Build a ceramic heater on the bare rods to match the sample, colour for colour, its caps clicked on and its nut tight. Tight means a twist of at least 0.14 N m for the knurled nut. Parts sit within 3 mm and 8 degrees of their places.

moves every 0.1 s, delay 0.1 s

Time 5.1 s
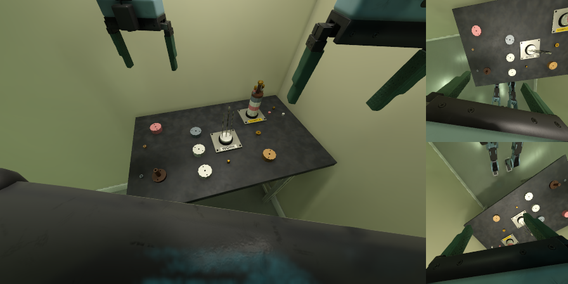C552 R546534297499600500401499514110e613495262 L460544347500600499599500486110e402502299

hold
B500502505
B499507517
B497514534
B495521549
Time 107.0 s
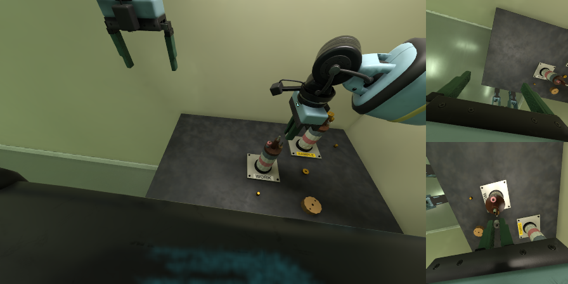C552 R558586324499600500515500599012e620541278 L460544347500600499599500486110e402502299

R500516500
R501512499
R500508500
R500506500
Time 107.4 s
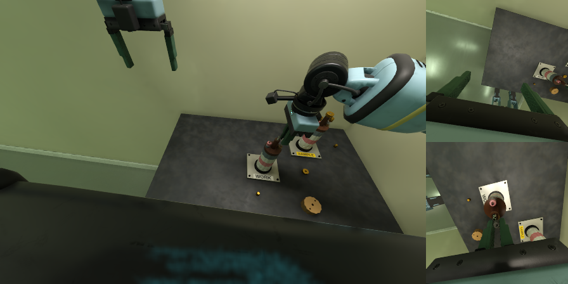C552 R558591324499600500515500599012e620544278 L460544347500600499599500486110e402502299

R500504500
hold
R500500500
hold
R500500500
R500504500
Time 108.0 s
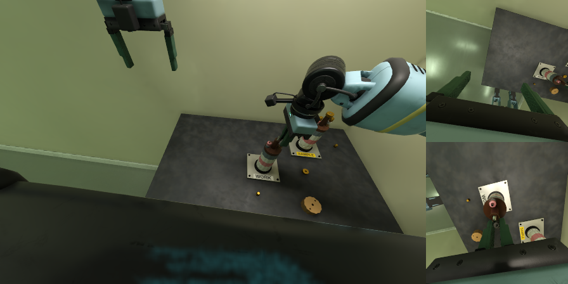C552 R558593324499600500515500599012e620545278 L460544347500600499599500486110e402502299

R500508500
R500509500
R500508500500500500510
R500506500500500500509
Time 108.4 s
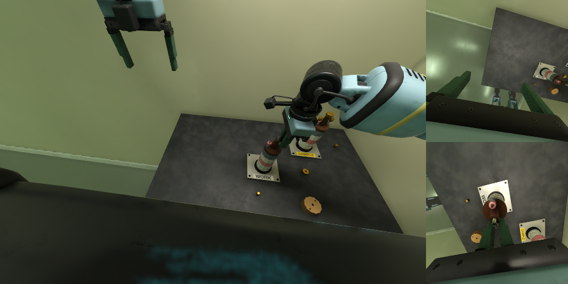C552 R558595324499600500515500599012e620546278 L460544347500600499599500486110e402502299

hold
hold
hold
hold
R500494500
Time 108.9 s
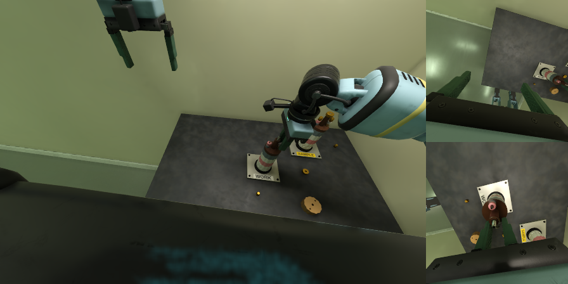C552 R558597324499600500515500599021e620547278 L460544347500600499599500486110e402502299

R500486500
R500474500e499484501
R500467499500500500516
R501472493
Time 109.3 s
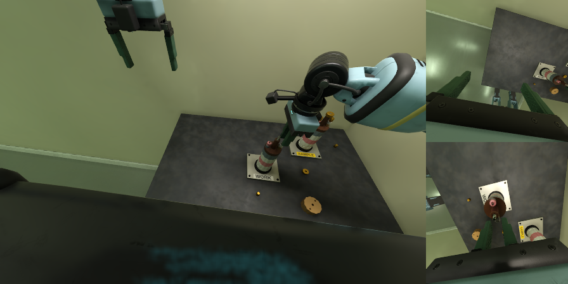C552 R558587324499600500515500599027e620541278 L460544347500600499599500486110e402502299

R502483485500501500500
R505496472500502500500
R504507463500503500500
R498521461499503500500
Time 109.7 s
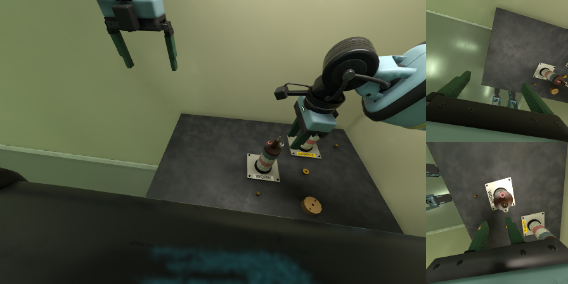C552 R559584313499600501518499598037e625540272 L460544347500600499599500486110e402502299

R490533465499503500500
R482543474499504500500
R476548481500504500500e491521510
R474549486500503500500
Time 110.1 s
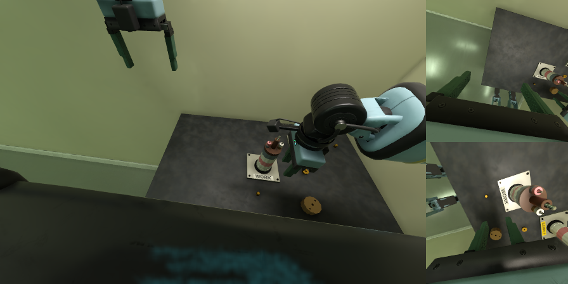C552 R552601301500600500523500597037e624548273 L460544347500600499599500486110e402502299

R474549488500503500500
R479546491500503500500
R485541493
R493530496
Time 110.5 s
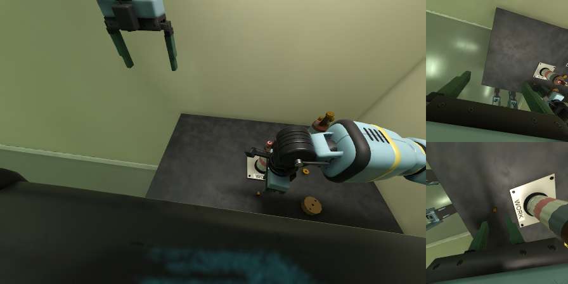C552 R543621297500600500527500596037e618560278 L460544347500600499599500486110e402502299

R498519499
R500509500
hold
hold
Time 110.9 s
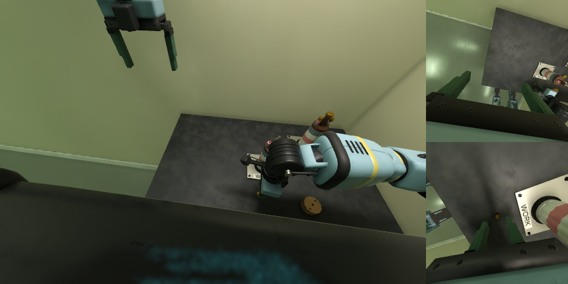C552 R543627296500600500527500596037e617563277 L460544347500600499599500486110e402502299

hold
R500507500
R500514500
R501519500
R501520500e499507498
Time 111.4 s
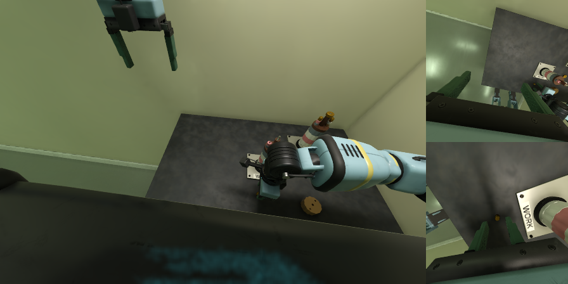C552 R543631296500600500527500596037e617565277 L460544347500600499599500486110e402502299

R500518499500501501500e499506499
R500513500
R501507500500500500500
hold
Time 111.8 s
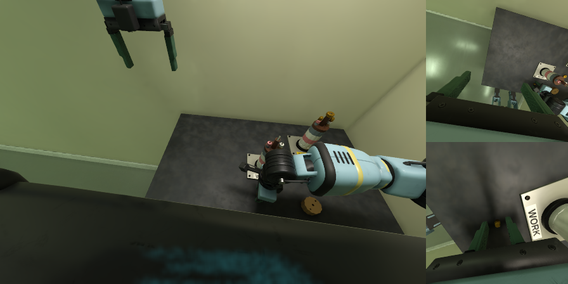C552 R543637296499600500528500596037e616568276 L460544347500600499599500486110e402502298

R500501500
R500501500500500500462
hold
R500500500
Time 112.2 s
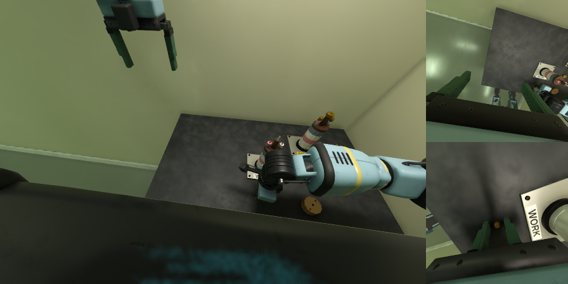C552 R543638296500600500527500596016e616568276 L460544347500600499599500486110e402502298

hold
hold
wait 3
R500494500
R500485501
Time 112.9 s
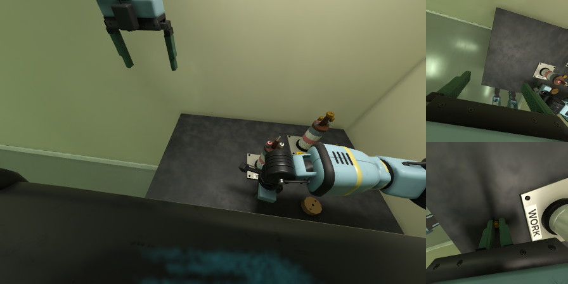C552 R543638296500600500527500596011e616567276 L460544347500600499599500486110e402502298

R501472503
R502460505500499500500
R504451508500497500500
R505446511500497500500
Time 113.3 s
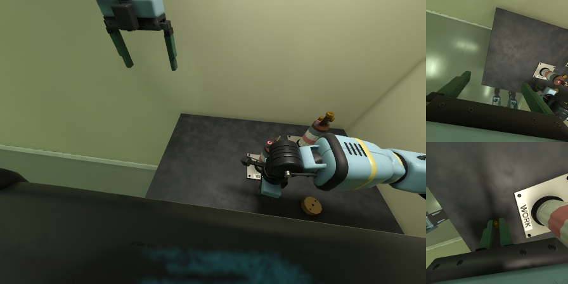C552 R544623298499600501526500596011e618559277 L460544347500600499599500486110e402502298

R505444513499497500500e503467503
R506445514499496499500
R507445518500496499500
R509449521500496500500
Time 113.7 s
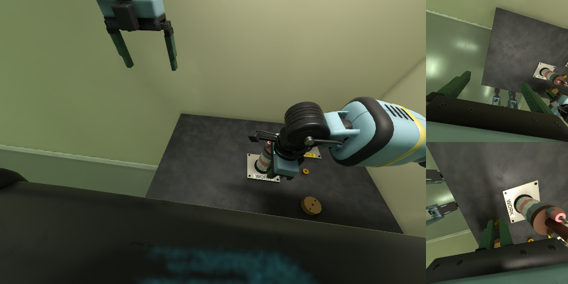C552 R546599304500600500521500598011e619546278 L460544347500600499599500486110e402502299

R511458526500497500500
R512469529500497500500
R510482524
R507493517500499500500
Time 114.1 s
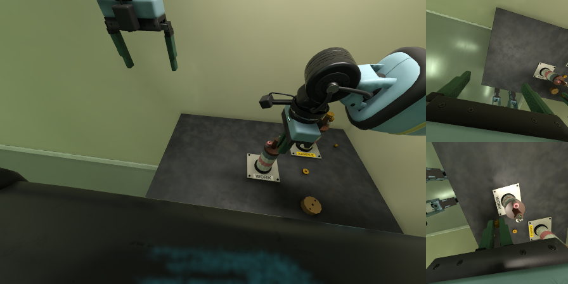C552 R551582315499600500516500599011e619540279 L460544347500600499599500486110e402502299

R504499508
hold
R500500500
hold
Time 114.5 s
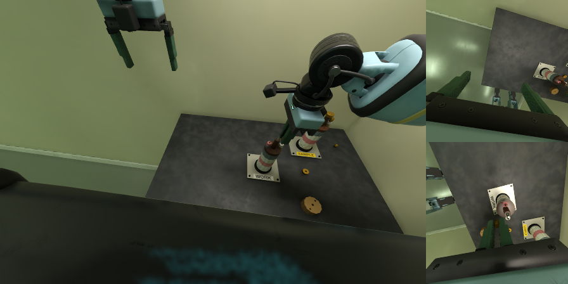C552 R552582318499600500515500599011e618540279 L460544347500600499599500486110e402502299

R500500501
R498501505
R495501509
R491503515
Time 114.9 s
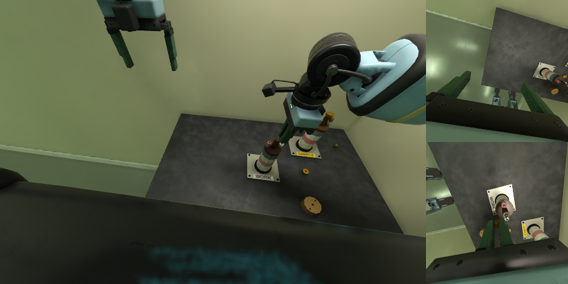C552 R552582319499600500516500599011e618540280 L460544347500600499599500486110e402502299

R490506519
R493514513
R497520506
R499518501e500505500
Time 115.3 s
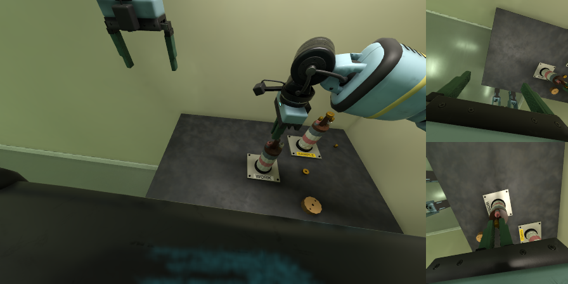C552 R548587325499600500516500599011e613542284 L460544347500600499599500486110e402502298

R500513500
R500509500
R500508500
R500504500
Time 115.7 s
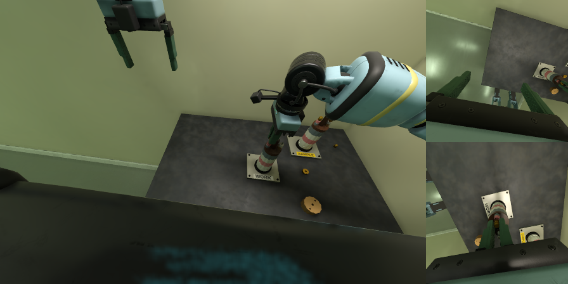C552 R548592325499600500516500599011e613543284 L460544347500600499599500486110e402502299

hold
hold
R500503500
R500506500
R500507500
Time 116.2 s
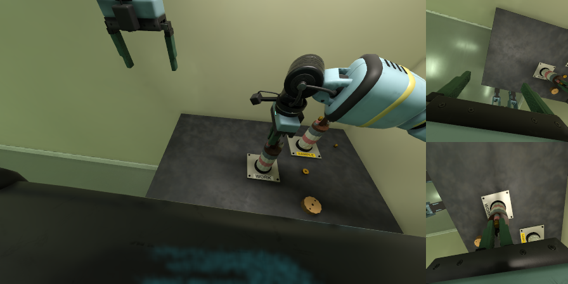C552 R548593325499600500516500599011e613544284 L460544347500600499599500486110e402502299

R500508500
R500508500
hold
hold
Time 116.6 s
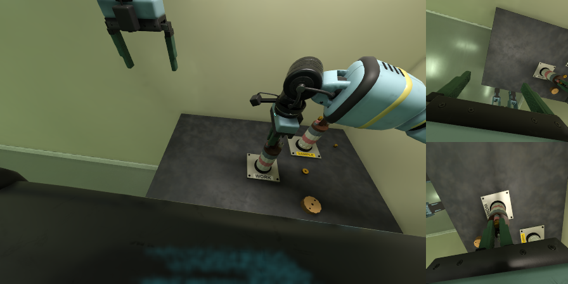C552 R548594326499600500516500599011e613545284 L460544347500600499599500486110e402502299

hold
R500503500
R500499500
R500498500
hold
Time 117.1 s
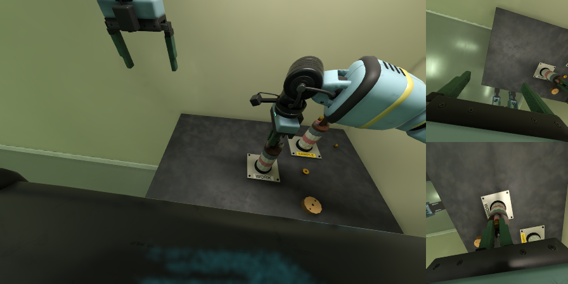C552 R548593325499600500516500599011e613544283 L460544347500600499599500486110e402502298

hold
hold
R499499500500500500510
hold
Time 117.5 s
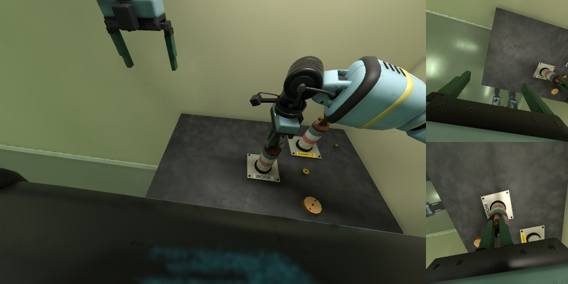C552 R548593325499600500516500599012e613544283 L460544347500600499599500486110e402502298

R500500500
hold
R500501500
hold
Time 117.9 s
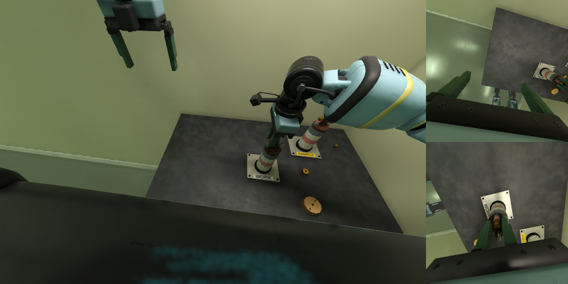C552 R548593325499600500516500599021e613544284 L460544347500600499599500486110e402502299

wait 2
R500494500
R500486500
R502477500
R505473500500501500516
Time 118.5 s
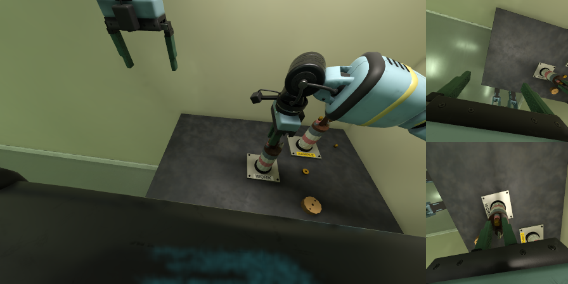C552 R548589325499600500516500599021e613542284 L460544347500600499599500486110e402502299

R514479501500504501500
R526490501500507502500
R540499501501510504500
R549503501501512504500
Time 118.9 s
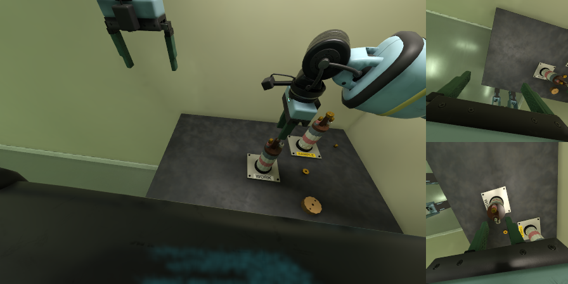C552 R555582326498600501521500598037e617540280 L460544347500600499599500486110e402502299

R554504501501514504500
R556505503502515505500
R556508505502515505500e525503464
R556511507502516504500
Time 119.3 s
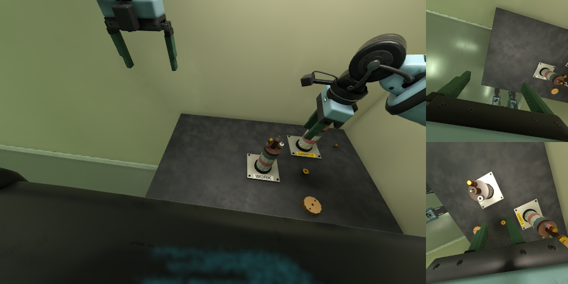C552 R580584327490599505543500590037e633543262 L460544347500600499599500486110e402502299

R555513510503516504500
R553517513503516504500
R551521516503516504500
R549523519504515504500
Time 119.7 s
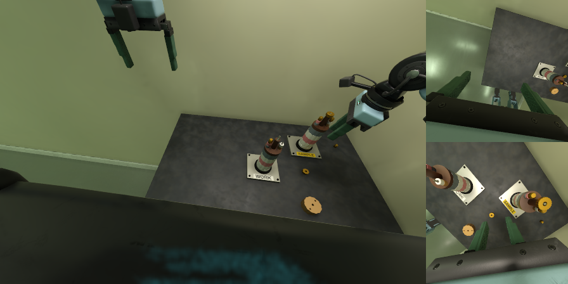C552 R604590331485598511564500577037e638546252 L460544347500600499599500486110e402502299

R548526521504515503500
R546528523504515503500
R544530524504515503500
R543531525504515502500
